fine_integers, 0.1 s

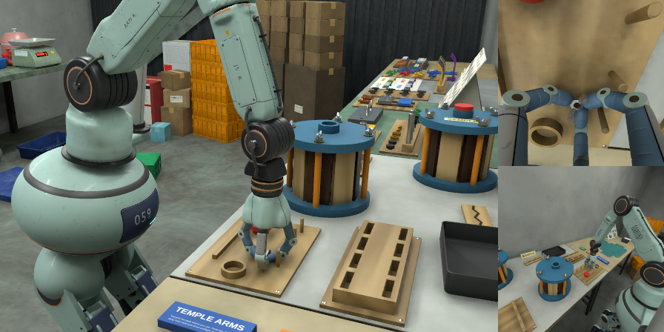R 397 -86 7, 0 0 -100, 94 -35 0, 13, tips 0 -20 133, 10 5 133, -11 6 133. Base. Camera 698 -905 516, -36 87 -33, 92 38 0
39678,-8633,745,-25827,-17831,8,1291,0,-2020,13262,957,548,13270,-1056,597,13264,0,0,0

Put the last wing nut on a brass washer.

39585,-8672,1045,-25825,-17821,23,0,0,-1520,13062,557,348,12971,-656,397,12964,4,2,1
